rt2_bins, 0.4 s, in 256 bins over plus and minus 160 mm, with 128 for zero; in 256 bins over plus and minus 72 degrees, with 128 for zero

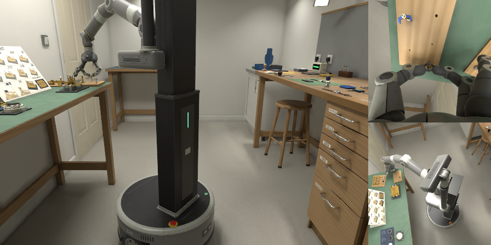R 772 -84 938, 1 0 -100, 70 72 1, 13, tips 0 -21 158, 30 115 165, 0 16 160, -30 116 164. Base. Camera -832 959 1130, 56 -77 -30, -81 -59 0

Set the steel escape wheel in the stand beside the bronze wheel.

0 96 178 168 128 129 125 255 128 129 128 128 124 131 128 128 128 128 123 131 128 128 128
